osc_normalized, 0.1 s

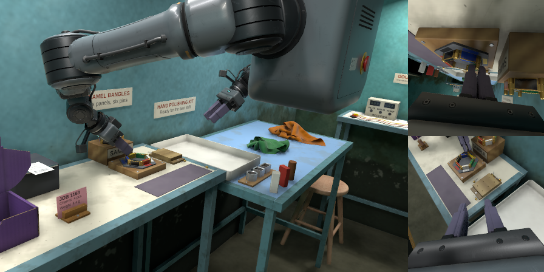R 401 -250 159, 36 64 -68, 87 -50 0, 34. L 538 16 61, -18 -70 -69, 97 -26 0, 7. Base. Camera -237 770 436, 52 -81 -28, -82 -56 9

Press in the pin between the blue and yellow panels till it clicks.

[0.000, 0.000, 0.000, 0.000, 0.000, 0.000, 0.28, 0.006, 0.001, 0.012, -0.005, -0.001, -0.003, 0.64, 0.000, 0.000, 0.000]
